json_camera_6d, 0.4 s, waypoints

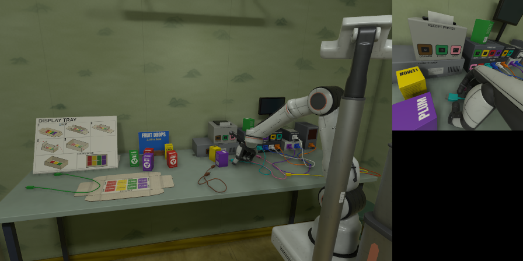R 236 189 1435, -37 81 46, 43 -29 86, 13, tips 25 41 154, 25 89 157, 9 61 105, -14 57 94, -30 56 84. Base. Camera 1391, 1 -96 -27
{"arm": {"position": [0.236, 0.189, 1.435], "rotation": [-0.822, -0.517, 0.238, 0.428, -0.288, 0.856], "gripper": 0.013, "thumb": [0.025, 0.041, 0.154], "index": [0.025, 0.089, 0.157], "middle": [0.009, 0.061, 0.105], "ring": [-0.014, 0.057, 0.094], "little": [-0.030, 0.056, 0.084]}, "base": [0.000, 0.000, 0.000]}

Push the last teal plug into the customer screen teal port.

{"arm": {"position": [0.236, 0.192, 1.437], "rotation": [-0.824, -0.515, 0.235, 0.428, -0.294, 0.855], "gripper": 0.006, "thumb": [0.024, 0.045, 0.155], "index": [0.025, 0.081, 0.157], "middle": [0.009, 0.062, 0.106], "ring": [-0.014, 0.057, 0.093], "little": [-0.031, 0.056, 0.084]}, "base": [0.000, 0.000, 0.000]}
